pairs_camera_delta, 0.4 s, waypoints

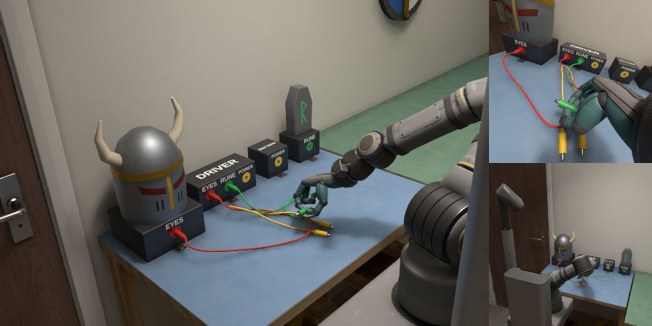R 131 113 1133, -36 93 9, -61 -31 73, 2, tips 15 28 90, 15 47 92, 5 37 53. Base. Camera 655, -7 -90 -44

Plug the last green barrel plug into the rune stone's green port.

position x=+37 y=-56 z=+104 rotation rx=+2.5 ry=+26.7 rz=+12.3 grip=-2 thumb thumb_x=+3 thumb_y=+22 thumb_z=-14 index index_x=+5 index_y=-20 index_z=-16 middle middle_x=+0 middle_y=+0 middle_z=+0 | base forward=+0 left=+0 turn_left=+0.0
